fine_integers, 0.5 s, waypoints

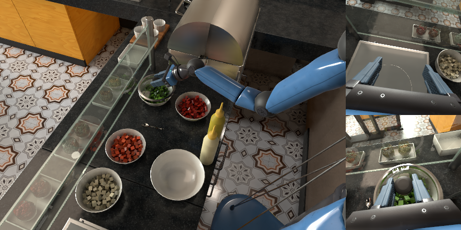R 703 -343 146, 81 5 -59, 6 -100 0, 40. L 614 452 237, 70 0 -71, 0 -100 0, 94. Camera 348 414 999, 20 -56 -80, -94 -35 1
70263,-34276,14592,-27787,-787,-14083,4025,61409,45218,23681,29050,-80,11958,9400

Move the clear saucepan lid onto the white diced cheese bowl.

63193,-20355,25873,-26208,-4719,-13471,3032,61287,45272,23730,29039,-78,11974,9400
